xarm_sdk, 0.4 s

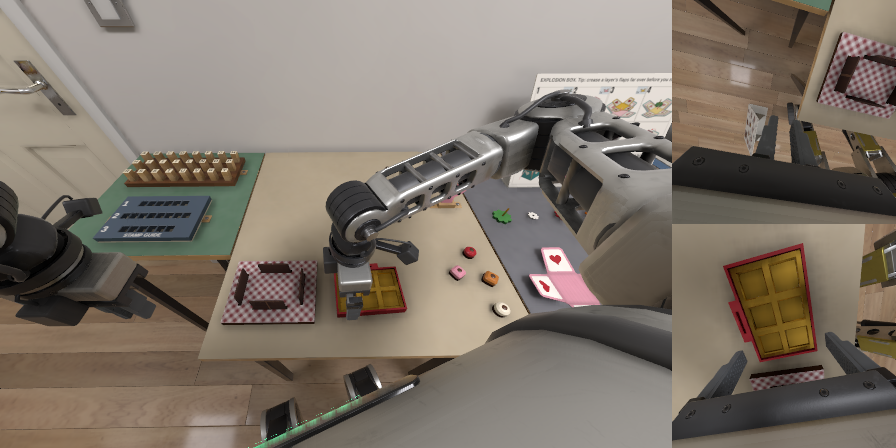R 285 -115 850, 0 0 -100, -96 27 0, 109. L 322 213 929, 0 -1 -100, -33 -94 0, 18. Base. Head -20 50. Camera 112 -26 1264, 60 -22 -77, -34 -94 0
right.set_servo_cartesian([285.3, -115.1, 850.0, -179.9, -0.1, -105.5])
right.set_gripper_position(845)
left.set_servo_cartesian([321.9, 212.8, 929.4, 179.8, -0.3, -19.2])
left.set_gripper_position(140)
base.move(0.0, 0.0, 0.0)
head.move(-19.9, 50.1)

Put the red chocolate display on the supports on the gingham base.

right.set_servo_cartesian([285.5, -115.7, 847.9, -179.9, 0.1, -105.4])
right.set_gripper_position(850)
left.set_servo_cartesian([320.6, 316.4, 951.1, 180.0, -0.1, -19.1])
base.move(0.1, 0.0, 0.0)
head.move(-19.7, 50.1)
